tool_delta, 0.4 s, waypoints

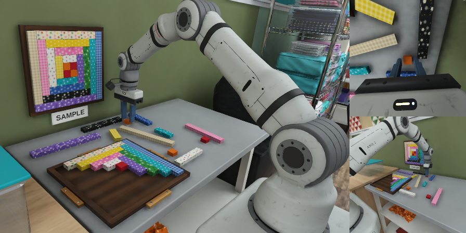R -150 408 966, 0 100 0, -81 0 58, 33. Base. Camera 434, 4 37 93, 100 -9 0

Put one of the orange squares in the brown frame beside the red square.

R500500503500500500487
